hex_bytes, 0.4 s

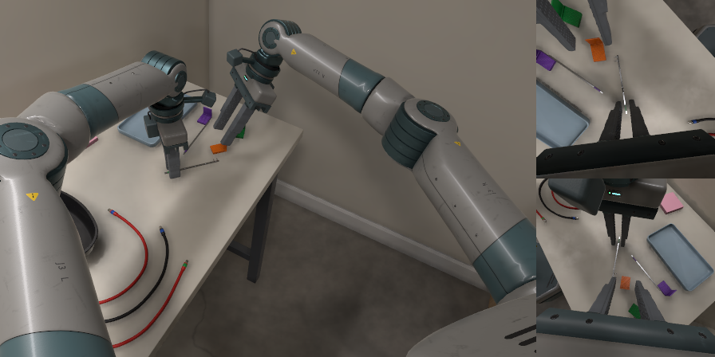R -35 701 728, -42 89 -17, -38 0 92, 44. L -144 745 644, 0 100 0, 39 0 -92, 18. Camera 757, 8 76 64, 100 -10 0

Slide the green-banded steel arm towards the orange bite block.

800800800800800800A89800800800800800800FFF
